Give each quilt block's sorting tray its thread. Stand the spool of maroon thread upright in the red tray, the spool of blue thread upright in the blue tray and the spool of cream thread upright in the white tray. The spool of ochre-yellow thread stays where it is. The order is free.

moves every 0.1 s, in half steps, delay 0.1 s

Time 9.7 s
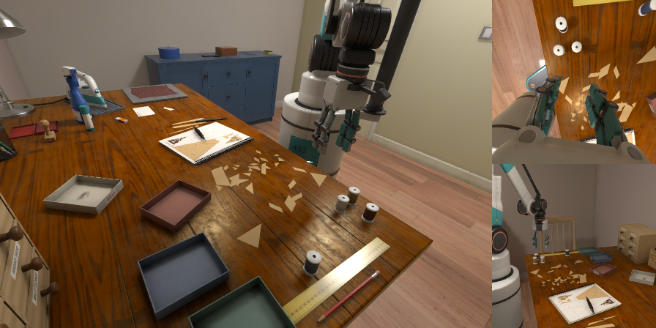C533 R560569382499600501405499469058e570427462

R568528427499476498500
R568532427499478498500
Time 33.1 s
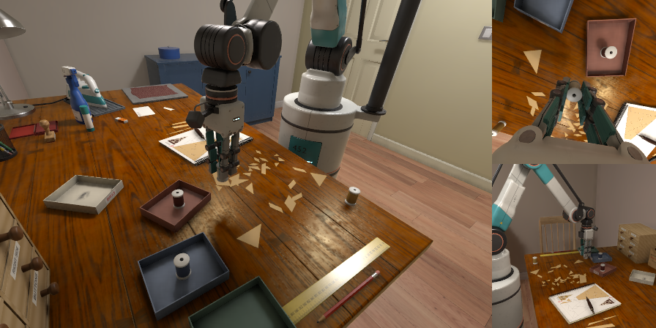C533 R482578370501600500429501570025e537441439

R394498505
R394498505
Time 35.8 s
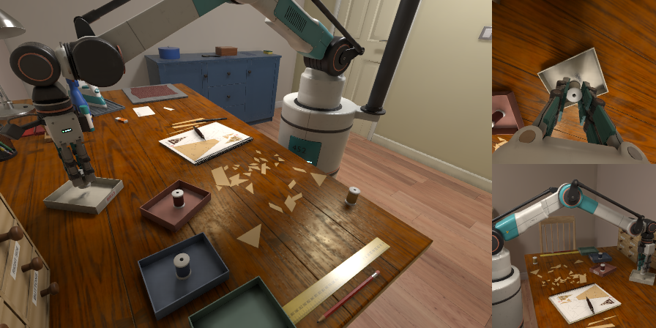C533 R400589373500600500429500570025e494483433

R502524501
R502526501
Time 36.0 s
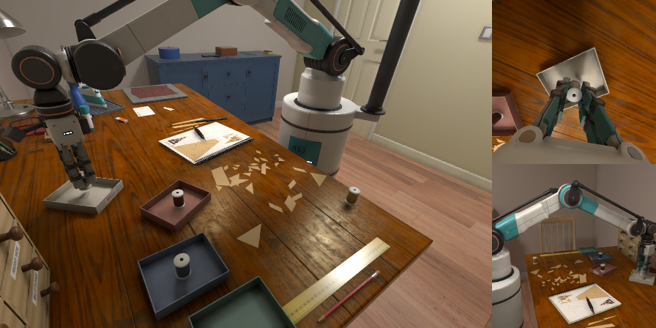C533 R400592373500600500429500570025e494484432

R502520501
R502512501
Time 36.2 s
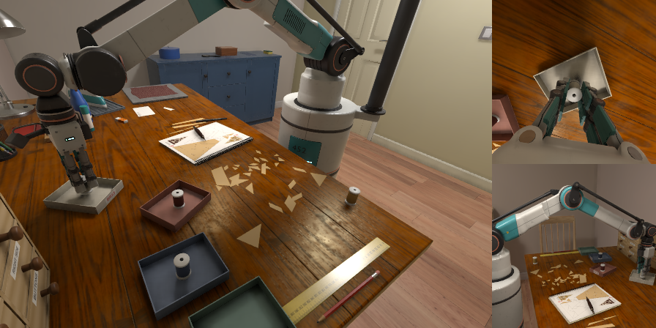C533 R400595373500600500429500570025e493486432

R502506501
R502502501500500500527
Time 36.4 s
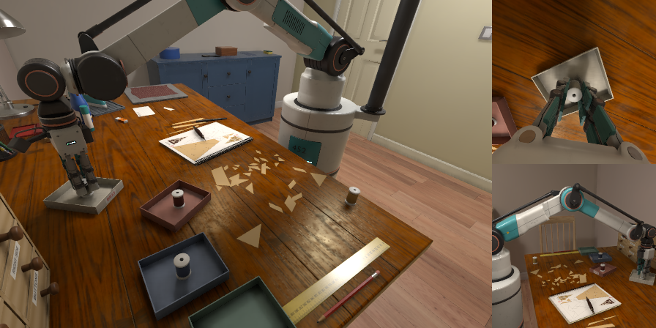C533 R399597373500600500429500570025e493486432

hold
hold
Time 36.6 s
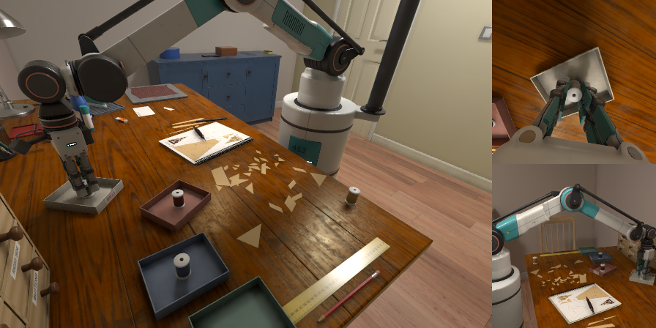C533 R399597373500600500429500570025e493487432

hold
hold
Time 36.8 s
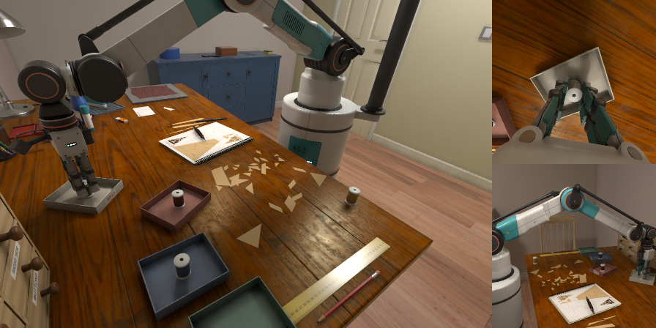C533 R399597373500600500429500570047e493487432

hold
hold
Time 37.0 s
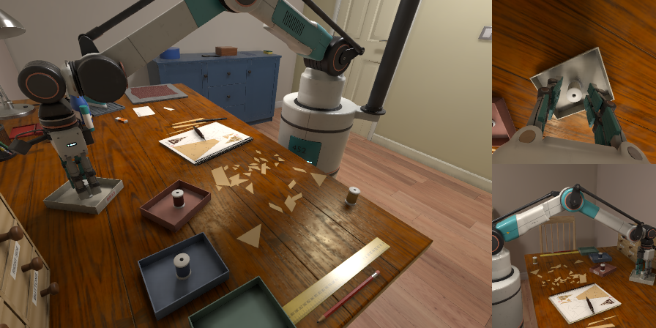C533 R399597373500600500429500570052e493487432

hold
R504482501
R504466501500500500540
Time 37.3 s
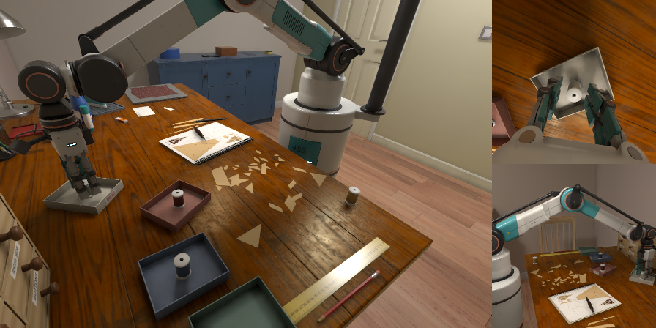C533 R399597373500600500429500570052e493486432

R502444501500500500540
R503426503500500500540
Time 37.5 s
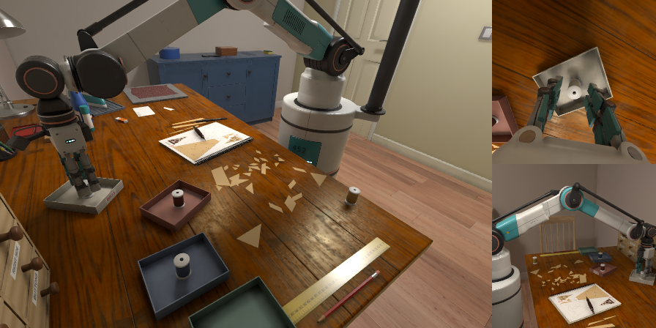C533 R400592373500600500429500570052e494483433

R510412507500500500540
R519406512499500502540
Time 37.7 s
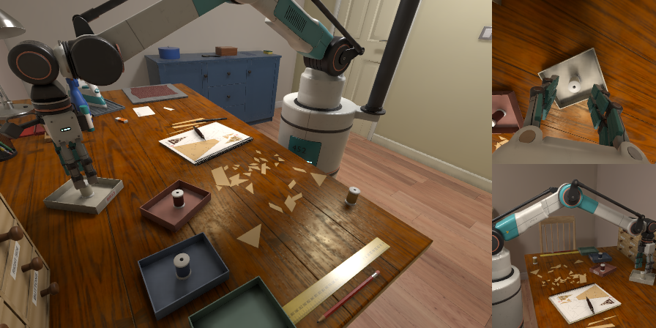C533 R400584373500600500429500570090e496478434

R530416518499500502526
R535432521
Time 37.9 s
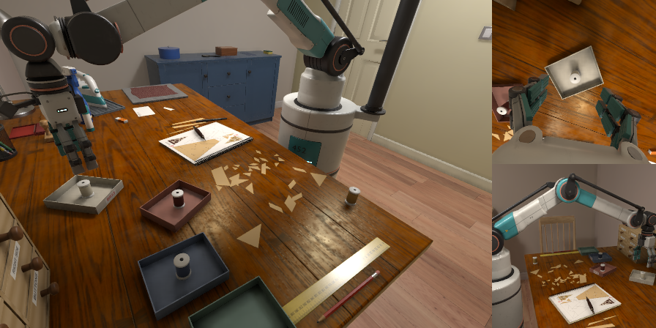C533 R402573375500600500429500570117e500470437

R530452519
R521470515
